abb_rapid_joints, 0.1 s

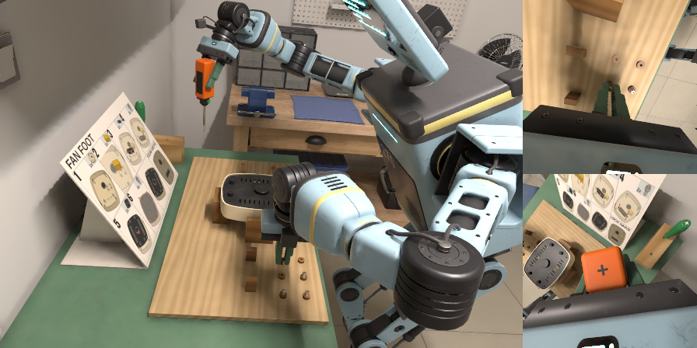R joints 121 48 -62 86 -87 87 -7, 619 -257 1104, 38 39 -84, 72 -70 0, 42. L joints 118 55 -96 123 -92 80 -25, 421 213 866, -1 -9 -100, -100 6 1, 8. Torso joints 379. Base. Camera 572 849 1450, -11 -86 -50, -99 8 9
T_ROB_R: MoveAbsJ [120.5,47.8,-61.9,86.1,-86.7,86.6,-6.7], vmax, fine, tool0;
T_ROB_R: g_MoveTo 41.9;
T_ROB_L: MoveAbsJ [118.0,54.5,-95.7,123.4,-91.7,80.5,-24.5], vmax, fine, tool0;
T_ROB_L: g_MoveTo 8.0;
Set_torso [378.7];
Set_base [0.0,0.0,0.0];

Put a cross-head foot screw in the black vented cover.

T_ROB_R: MoveAbsJ [120.4,47.9,-61.9,86.2,-86.7,86.5,-6.7], vmax, fine, tool0;
T_ROB_R: g_MoveTo 32.2;
T_ROB_L: MoveAbsJ [121.4,48.2,-93.2,120.3,-87.0,83.5,-21.5], vmax, fine, tool0;
T_ROB_L: g_MoveTo 0.0;
Set_torso [380.1];
Set_base [0.0,-0.1,0.0];
